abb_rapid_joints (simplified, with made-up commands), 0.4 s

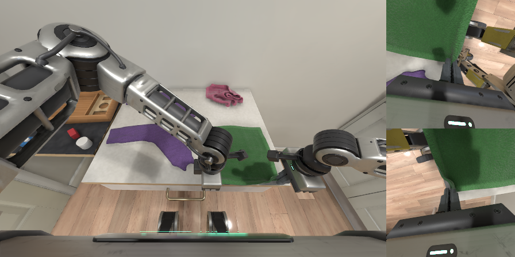R joints 49 84 -80 139 64 -74 -31, 244 -290 129, -2 1 -100, 100 -2 -2, 3. L joints 94 -2 -117 112 -96 63 23, 248 -47 130, -3 0 -100, -100 2 3, 3. Torso joints 378. Base. Head 0 52. Camera 115 0 572, 62 0 -79, 0 -100 0
T_ROB_R: MoveAbsJ [48.5,83.8,-79.9,138.8,64.4,-73.7,-30.6], v10, fine, tool0;
T_ROB_R: g_MoveTo 2.8;
T_ROB_L: MoveAbsJ [93.6,-2.2,-117.3,112.4,-95.8,62.6,23.5], v10, fine, tool0;
T_ROB_L: g_MoveTo 3.5;
Set_torso [378.4];
Set_base [0.0,0.0,0.0];
Set_head [0.0,52.0];

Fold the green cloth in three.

T_ROB_R: MoveAbsJ [47.7,83.7,-79.9,139.5,74.5,-80.6,-32.5], v150, fine, tool0;
T_ROB_R: g_MoveTo 4.0;
T_ROB_L: MoveAbsJ [89.1,-0.7,-114.3,113.0,-86.3,62.8,19.1], v150, fine, tool0;
T_ROB_L: g_MoveTo 0.0;
Set_head [0.0,51.9];
